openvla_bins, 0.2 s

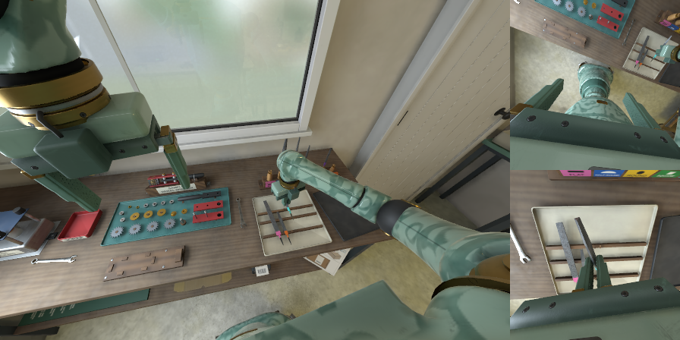R 121 123 660, 6 68 73, 92 -32 23, 8. L -162 27 239, 1 68 73, 95 -23 21, 110. Base. Camera 1349, 0 -69 -73

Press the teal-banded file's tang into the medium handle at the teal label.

154 99 136 169 122 144 0 128 128 128 128 128 128 255 128 128 128
